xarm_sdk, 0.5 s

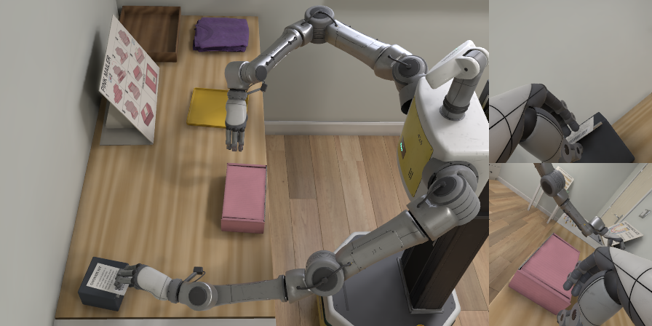R 627 -192 904, 2 14 -99, 12 98 14, 30, tips 15 27 135, 25 74 135, 6 74 135, -11 74 132. L 951 297 865, 71 -21 -67, -64 19 -74, 18, tips 16 -33 134, 24 -66 136, 7 -68 135, -11 -68 131. Base. Camera 687 1075 2292, -4 -65 -76, -100 3 3
right.set_servo_cartesian([627.0, -191.9, 904.3, 172.0, 0.0, 172.8])
right.set_gripper_position(247)
right.move_thumb(14.7, 27.4, 134.6)
right.move_index(24.7, 73.8, 135.4)
right.move_middle(6.3, 73.8, 135.2)
right.move_ring(-11.0, 74.4, 131.6)
left.set_servo_cartesian([950.9, 296.6, 865.3, -132.0, 0.0, -106.6])
left.set_gripper_position(145)
left.move_thumb(15.7, -33.0, 133.9)
left.move_index(24.5, -66.3, 135.7)
left.move_middle(6.7, -67.5, 135.3)
left.move_ring(-11.1, -68.2, 131.0)
base.move(0.0, 0.0, 0.0)

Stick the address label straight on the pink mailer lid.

right.set_servo_cartesian([627.1, -192.1, 904.2, 172.0, 0.0, 172.8])
right.set_gripper_position(243)
right.move_thumb(14.6, 27.0, 134.0)
right.move_middle(6.3, 73.2, 135.5)
left.set_servo_cartesian([948.1, 298.3, 865.8, -132.0, 0.0, -106.6])
left.set_gripper_position(15)
left.move_thumb(17.0, -40.3, 134.4)
left.move_index(24.5, -54.9, 135.4)
left.move_middle(6.7, -58.0, 135.4)
left.move_ring(-11.1, -60.2, 131.1)
